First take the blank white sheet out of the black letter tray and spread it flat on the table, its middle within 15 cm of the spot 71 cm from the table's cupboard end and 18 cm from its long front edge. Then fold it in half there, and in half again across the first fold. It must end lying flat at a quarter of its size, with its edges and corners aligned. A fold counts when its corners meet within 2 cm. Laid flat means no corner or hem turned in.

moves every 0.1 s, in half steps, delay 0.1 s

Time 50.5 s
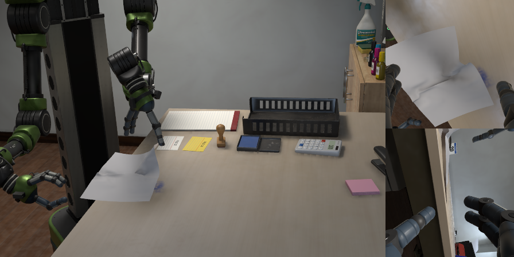C521 R393675585598500479500400500040t500471646i512528647m488528647e347655683 L455647617500600500576500435126t500575646i512426647m488426647e442632704

L506498521500446500500
L504498521500448500500
L504498519500452500500
L504498517500456500500
L504498517500462500500
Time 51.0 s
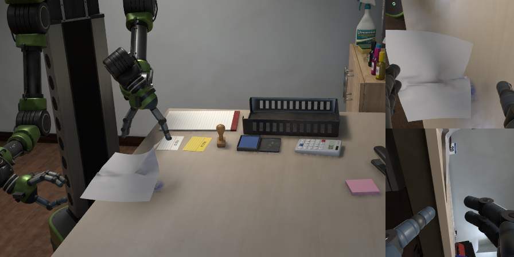C521 R393675585598500479500400500040t500471646i512528647m488528647e347655683 L456647621500600500595500470126t500575646i512426647m488426647e441631703

L504500515502468498500
L503500512502474498500
hold
L502498504500492500500
hold
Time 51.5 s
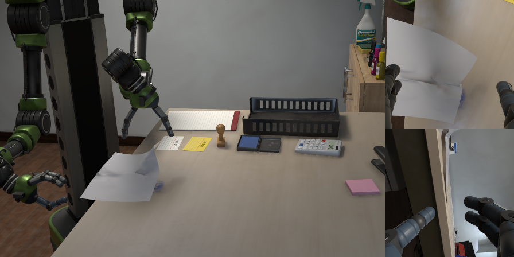C521 R393675585598500479500400500040t500471646i512528647m488528647e347655683 L456647623500600500600500492126t500574646i512426647m488426647e441630702

hold
hold
R524504501500498500500 Lt500496500i500505500m500505500
R550508500500496500500 Lt500488500i500512500m500512500
R573512498 Lm500512500
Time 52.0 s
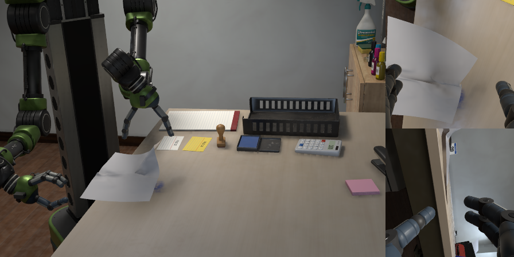C521 R394675585598500480500400500040t500471646i512528647m488528647e347655682 L456647623500600500600500493126t500572646i512429647m488429647e441630701

R579512497500496500500 Lt500489499i500510499m500511499
R575508494 Lt500489500i500510500m500511500
R565502493 L500498504t500489500i500511500m500512500
R553500494 Lt500488500i500511500m500512500
R541498497 Lt500489500i500511500m500512500
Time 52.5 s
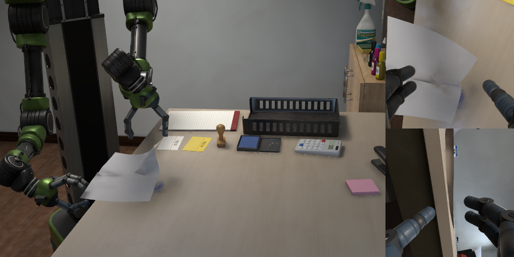C521 R410678583598500482500400500040t500471646i512528647m488528647e351654680 L456647623500600500600500493088t500553646i512447647m488449647e441630701

R527498497 Lt500489500i500511500m500512500
Lt500488500i500511500m500512500
Lt500488500i500512500m500512500
Lt500488500i500512500m500512500
Lt500488500i500512500m500512500
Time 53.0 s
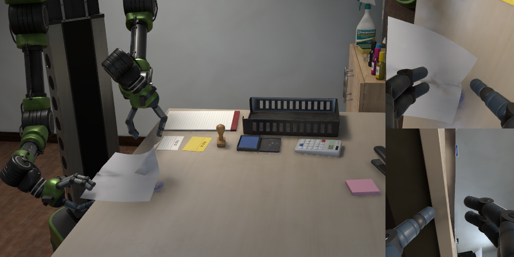C521 R414678583598500482500400500040t500471646i512528647m488528647e352654679 L456647623500600500600500493053t500535646i512464647m488466647e441630701

Lt500494500i500511500m500505500
Lt500494500i500506500m500505500
Rt500502500i500498500m500498500 Lt500498500i500501500m500501500
Rt500505500i500494500m500494500 Lt500493498i500503499m500505499
Rt500505500 Lt500499500i500502500m500502500
